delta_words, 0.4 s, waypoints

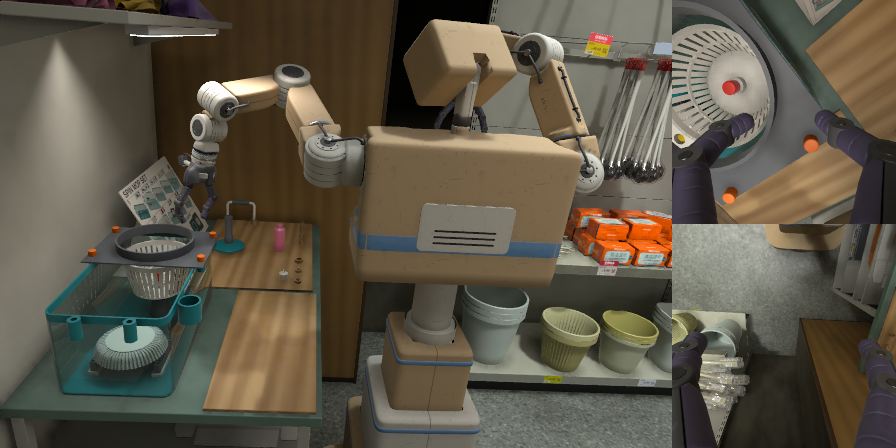R 380 238 1404, 0 100 0, -100 0 -5, 126, tips 0 -74 146, 0 74 147. L -334 462 1162, -19 98 1, 56 10 82, 52, tips 0 35 146, 0 -34 146. Base. Camera 711, 3 37 93, 100 -7 0

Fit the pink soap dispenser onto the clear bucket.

R right 0 tipaway 0 L right 63 down 32 away 134 tipaway 5 cw 20 tipleft 1 open 1t500500500i500500500 B500500500
